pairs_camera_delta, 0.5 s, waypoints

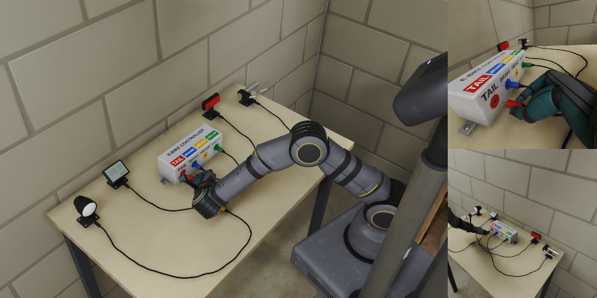R -90 92 1384, -59 8 80, 67 -52 54, 3, tips 13 27 104, 13 48 105, 6 38 53. Base. Camera 1067, 1 -72 -69

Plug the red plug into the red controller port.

position x=-4 y=-2 z=+2 rotation rx=+0.1 ry=-0.5 rz=-0.4 grip=-3 thumb thumb_x=+1 thumb_y=+8 thumb_z=-2 index index_x=+1 index_y=-8 index_z=-3 middle middle_x=+0 middle_y=+0 middle_z=+0
